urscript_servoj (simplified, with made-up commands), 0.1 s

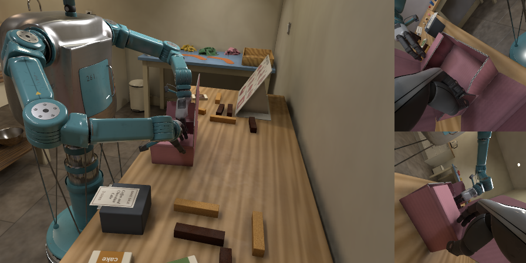R joints 64 44 -72 84 125 -49 -101, 518 -110 97, 32 41 -85, -29 90 32, 48, tips 15 15 124, 21 78 125, 4 79 125. L joints 74 38 -89 102 69 -56 -21, 464 114 44, 15 25 -96, -13 96 23, 0, tips 16 -38 124, 22 -51 125, 5 -50 125. Torso joints 322. Base. Camera 729 -913 576, -17 87 -46, 97 22 5
right: servoj([1.1177, 0.7606, -1.2483, 1.4584, 2.1841, -0.8569, -1.7618])
right: rq_move(127)
right: set_thumb([0.015, 0.015, 0.124])
right: set_index([0.021, 0.078, 0.125])
right: set_middle([0.004, 0.079, 0.125])
left: servoj([1.2978, 0.6674, -1.5448, 1.7814, 1.2047, -0.9852, -0.3743])
left: rq_move(255)
left: set_thumb([0.016, -0.038, 0.124])
left: set_index([0.022, -0.051, 0.125])
left: set_middle([0.005, -0.050, 0.125])
set_torso([0.322])
set_base([0.000, 0.000, 0.0000])

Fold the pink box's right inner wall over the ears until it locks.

right: servoj([1.1279, 0.7801, -1.3064, 1.5257, 2.1277, -0.7427, -1.7631])
right: rq_move(125)
left: servoj([1.2905, 0.6640, -1.5499, 1.7653, 1.2092, -0.9813, -0.3862])
left: set_thumb([0.019, -0.065, 0.111])
left: set_index([0.020, -0.037, 0.118])
left: set_middle([0.004, -0.044, 0.122])
